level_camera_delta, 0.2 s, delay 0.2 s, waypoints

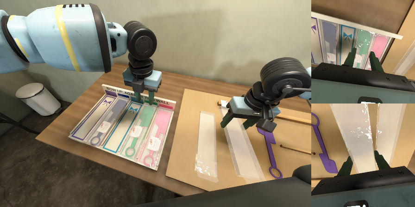R 284 364 212, 0 100 0, -99 0 14, 62. L -41 315 294, 0 100 0, 95 0 -32, 40. Base. Head -8 49. Camera 438, 0 75 66, 100 0 0

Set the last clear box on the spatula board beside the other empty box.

R504500487499518500497 B500500500
